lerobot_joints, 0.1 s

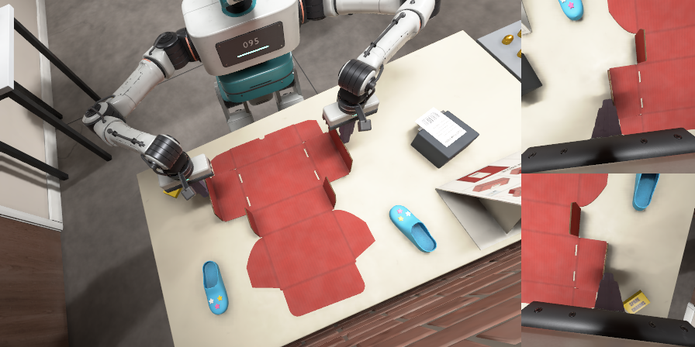R joints 98 48 -80 91 95 -106 42, 490 -270 913, 0 -1 -100, 5 -100 1, 0. L joints 112 38 -98 96 107 -94 61, 466 175 913, 0 0 -100, 6 -100 0, 0. Torso joints 231. Base. Camera 846 -60 1673, -42 -4 -91, 27 95 -17
{"right_j1.pos": 97.7, "right_j2.pos": 47.7, "right_j3.pos": -79.9, "right_j4.pos": 91.1, "right_j5.pos": 95.5, "right_j6.pos": -105.9, "right_j7.pos": 41.5, "right_grip.pos": 0, "left_j1.pos": 111.6, "left_j2.pos": 38.0, "left_j3.pos": -98.2, "left_j4.pos": 96.3, "left_j5.pos": 107.4, "left_j6.pos": -93.6, "left_j7.pos": 60.8, "left_grip.pos": 0, "t1.pos": 231.4, "forward.pos": 0.0, "left.pos": 0.0, "turn_left.pos": 0.0}

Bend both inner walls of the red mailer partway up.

{"right_j1.pos": 98.4, "right_j2.pos": 53.2, "right_j3.pos": -82.7, "right_j4.pos": 89.3, "right_j5.pos": 94.9, "right_j6.pos": -104.1, "right_j7.pos": 33.9, "right_grip.pos": 0, "left_j1.pos": 111.3, "left_j2.pos": 45.8, "left_j3.pos": -99.4, "left_j4.pos": 99.0, "left_j5.pos": 105.6, "left_j6.pos": -93.7, "left_j7.pos": 55.7, "left_grip.pos": 0, "t1.pos": 232.5, "forward.pos": -0.1, "left.pos": 0.0, "turn_left.pos": 0.0}
